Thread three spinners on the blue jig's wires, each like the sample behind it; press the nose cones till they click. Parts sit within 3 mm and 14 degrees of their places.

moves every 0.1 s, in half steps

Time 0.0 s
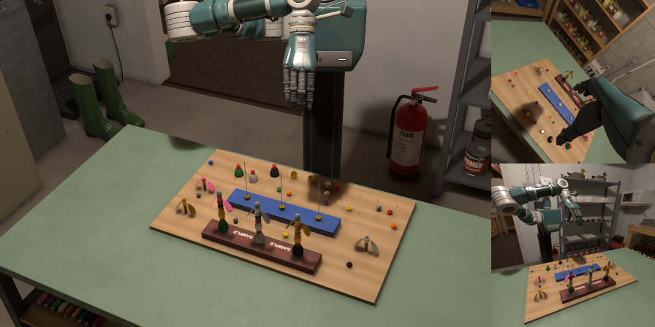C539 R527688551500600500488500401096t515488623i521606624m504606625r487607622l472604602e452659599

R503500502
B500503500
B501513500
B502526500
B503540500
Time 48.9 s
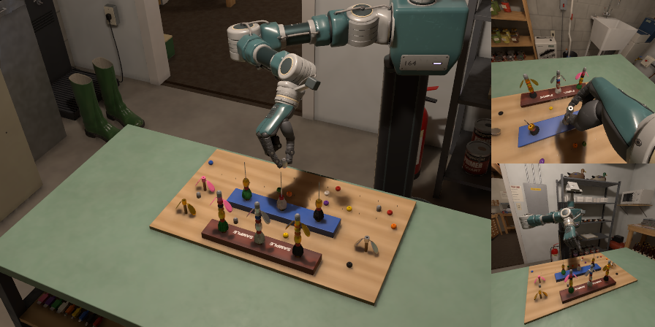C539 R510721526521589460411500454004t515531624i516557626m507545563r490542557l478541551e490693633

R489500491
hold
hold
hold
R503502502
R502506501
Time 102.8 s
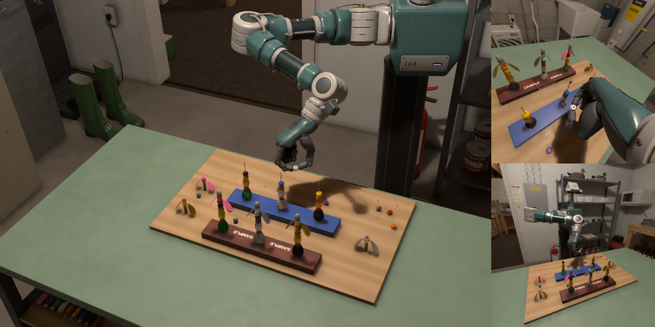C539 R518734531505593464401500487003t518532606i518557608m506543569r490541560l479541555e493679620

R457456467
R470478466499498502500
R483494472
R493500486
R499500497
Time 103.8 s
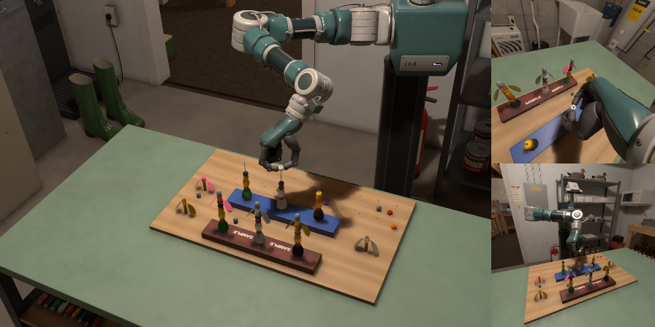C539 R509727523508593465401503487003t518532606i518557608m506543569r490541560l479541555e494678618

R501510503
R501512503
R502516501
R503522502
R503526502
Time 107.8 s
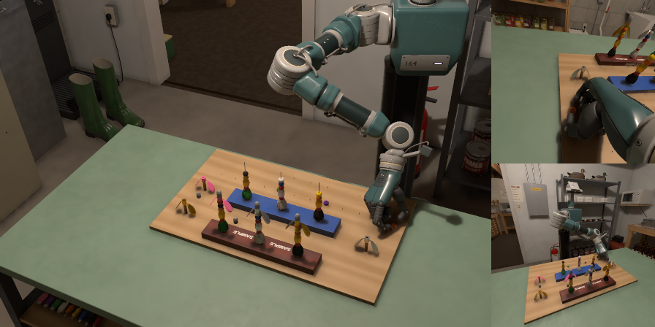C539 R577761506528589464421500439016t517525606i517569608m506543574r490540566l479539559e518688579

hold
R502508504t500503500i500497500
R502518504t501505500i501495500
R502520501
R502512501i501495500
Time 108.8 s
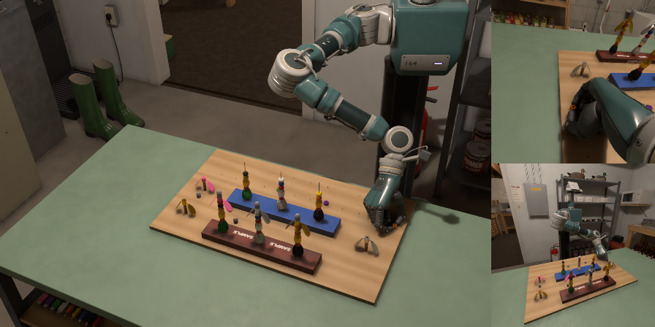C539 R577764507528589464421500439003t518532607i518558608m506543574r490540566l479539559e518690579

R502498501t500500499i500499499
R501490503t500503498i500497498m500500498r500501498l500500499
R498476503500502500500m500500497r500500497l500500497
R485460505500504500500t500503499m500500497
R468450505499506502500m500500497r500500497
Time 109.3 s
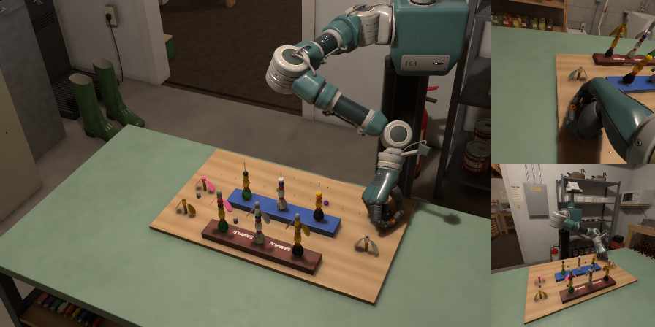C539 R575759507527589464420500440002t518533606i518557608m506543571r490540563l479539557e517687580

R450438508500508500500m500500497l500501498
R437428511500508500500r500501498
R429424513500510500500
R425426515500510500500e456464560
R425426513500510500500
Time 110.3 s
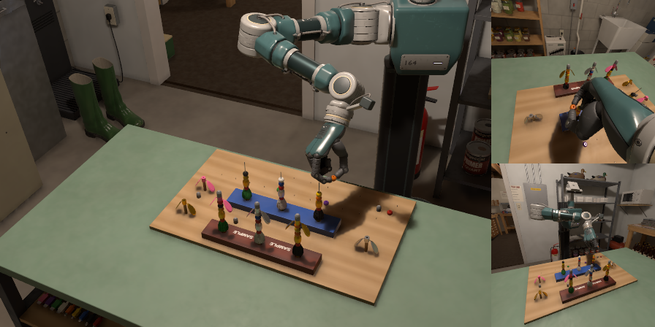C539 R539727511522589460412500453002t518533606i518557608m506543568r490541561l478540555e498675607

R449494505
R466502504500502500500
R485504505
hold
hold
hold
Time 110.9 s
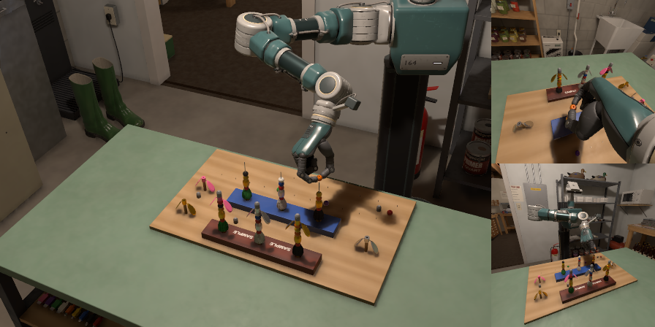C539 R531726512521589460411500454002t518533606i518557608m506543568r490541561l478540555e496677612

hold
R502500501502500497500
R502502501504500493500
R502506501
R502510501
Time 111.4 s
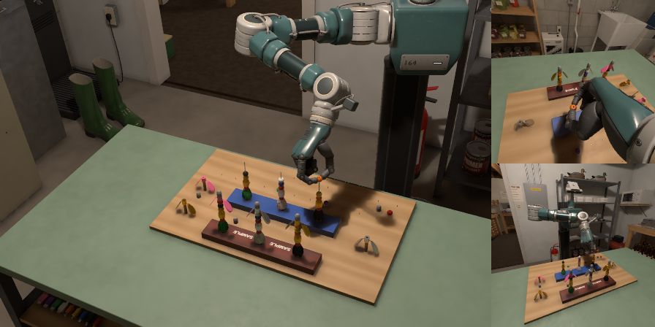C539 R531727512524589461411504454002t518533606i518557608m506543568r490541561l478540555e496677612

R503514502
R503518502e501500498
R502522501
R502524501500500500500
R501524503
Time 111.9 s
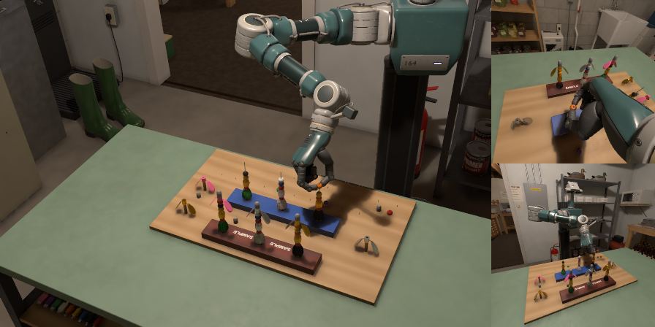C539 R531733512524589462411504454002t518533606i518557608m506543568r490541561l478540555e496678611

R502518504
R503508502
R503502502
hold
hold
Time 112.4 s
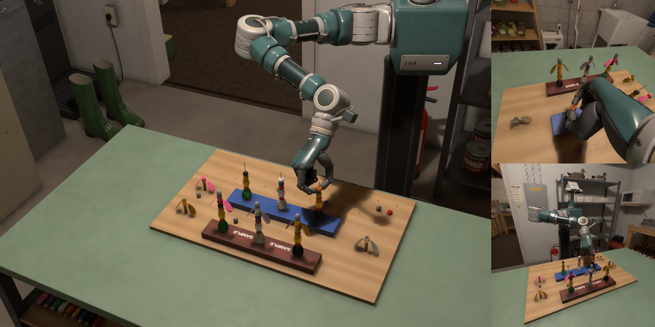C539 R531735512524589462411504454002t518534606i518557608m506543568r490541561l478540555e496679611

R502500501t501500500i500498499
R502502501t499500500i500499500
R502502501t500499500i500501500
Rt500498500i500502500
R502500504t500497500i500503500
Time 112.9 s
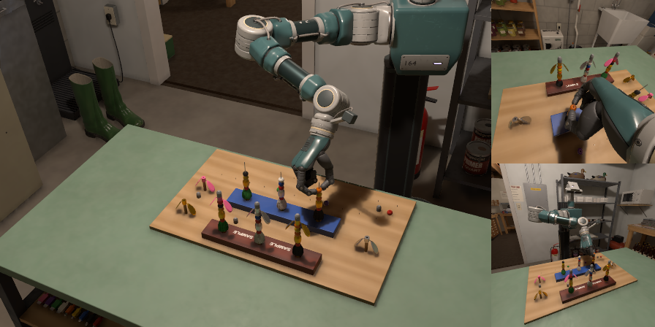C539 R531735512524589462411504454004t518532607i518559608m506543568r490541561l478540555e496679611

R501498510t500497500
R499498523500498500500t500492500i499509499m500500502r500500502l500500501
R499498538500494500500t500494500m500500504l500500502
R514510552500486500500t499497500m500500505r500500502
R532522557499478502500r500500502l500500502
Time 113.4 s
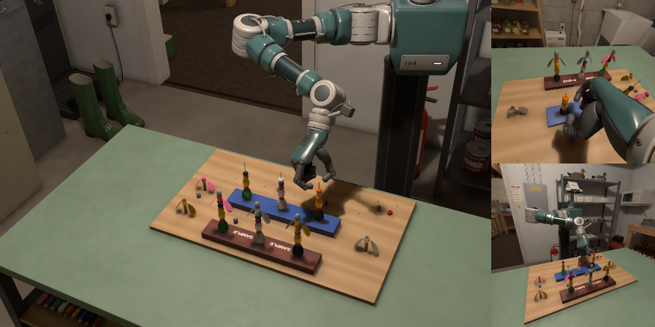C539 R532737520526589463415504448016t517525607i517568607m506543573r490541563l478540557e494680617

R551530550499472502500r500500502
R562530536499466502500m500500501r500500502
R566528520499464502500l501500501
R564526508499462502500r500500501e504502491
R560522499499462502500l500499501
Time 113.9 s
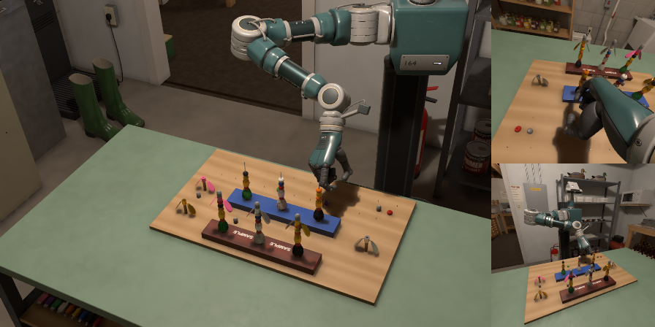C539 R546744526534589471431502427016t517525607i517569607m506543574r490541566l479540558e492683620

R558522495500462500500l500499501
R554524490498464499500
R551524488498464499500
R549524487497462501500
R549524487497462501500
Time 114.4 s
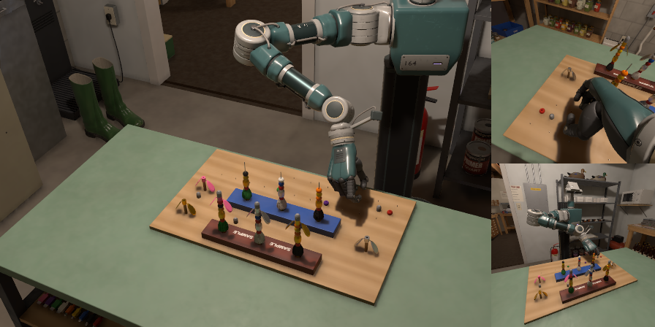C539 R561751524542589484462501408016t517525607i517569607m506543574r490540566l478539559e494684614

R549524487499464502500
R549522487499464502500e519492460
R550522485498464499500e519488460
R549522487498464499500
R543520490500470500500
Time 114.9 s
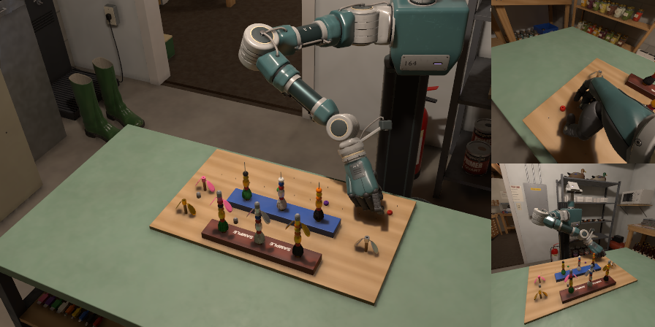C539 R573757521545589497493500400016t517525607i517569607m506543574r490540566l478539559e499682603

R536518493500476500500
R527516496498482499500e510512481
R518516498498488499500e505518489
R509512501500494500500
hold
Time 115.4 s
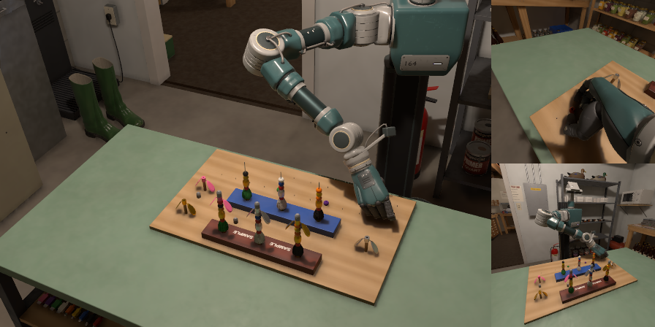C539 R578761520546589502505500400016t517525607i517569607m506543574r490540566l478539559e502684598

hold
hold
R502508501t501505500i500495500
R503518502
R503518502
R503512502t500502500i500495500
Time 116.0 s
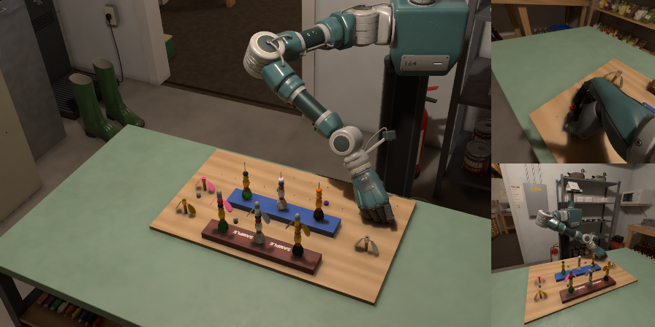C539 R578763519546589502505500400009t518530607i518564608m506543574r490540566l478539559e502685597

hold
Rt500502500i501495500
Rt500503500i501495500
Rt500503500i501495500
Rt500500499i500499500
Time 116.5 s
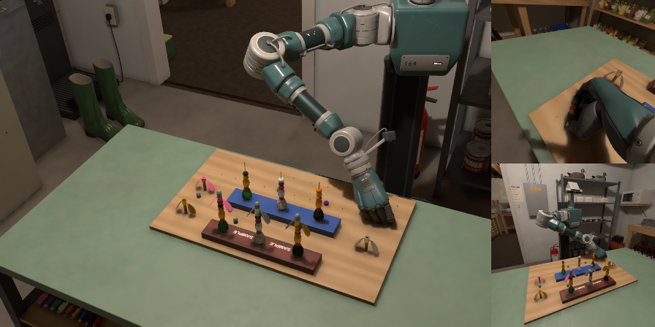C539 R578764519546589502504500400003t517532607i519558608m506543574r490540566l478539559e502686597

R501498503t500501498i500498498m500500499r500500499l501500499
R501486503t500503498i500497498m500500497r500500497l501500497
R497470505500502500500
R480454508499508502500t501503499i501496499m500500497r500500497
R456446516499514502500t501503499m500500497r500500497l500500498
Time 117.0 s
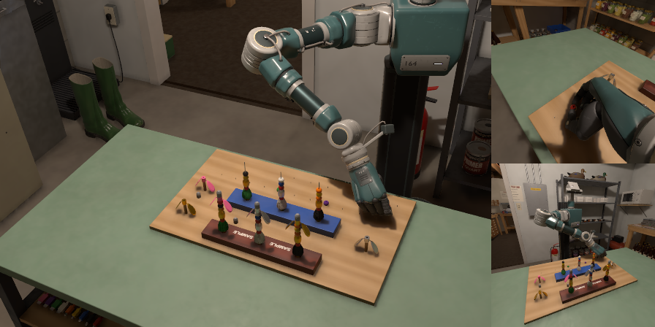C539 R575757520545589500501500400002t518533606i519558608m506543570r490540562l479539556e501683600

R431442522500520500500i501495498m500500497l500500498
R414444525500524500500t500503499m500500497r500500497l500501498
R406448527500526500500
R403452527500526500500m500500497r500501498l500501498
R402452529500526500500
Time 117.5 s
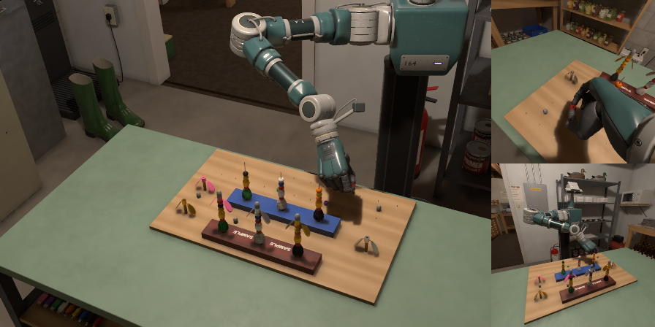C539 R551744526544589490479500402002t518533607i519557608m507543566r490541559l479541553e492682621

R402452529500526500500
R402454529500526500500m500501499r499501499l500501499
R402456529502526501500
R401456526502526501500
R399458522500526500500
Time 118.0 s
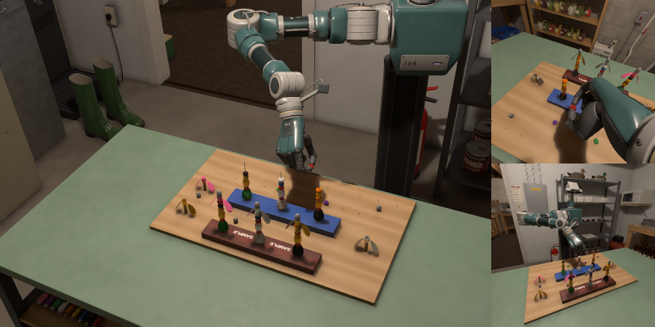C539 R526733533541589481457500410003t518533607i519557608m507544565r490542558l478542552e489687642

R395462517500526500500
R394468512500526500500
R395474507500524500500
R397480504501522503500
R407488503501520503500
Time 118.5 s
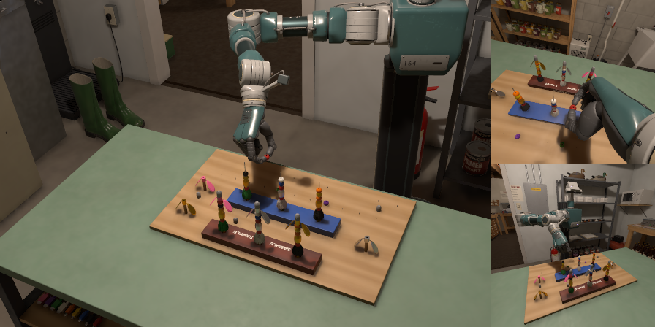C539 R498726534536589473439500420003t518533607i519557608m507544565r490542558l478542552e489691650

R422494502500518500500
R444500501500514500500
R463502502500510500500
R484502502
R496500502499502502500
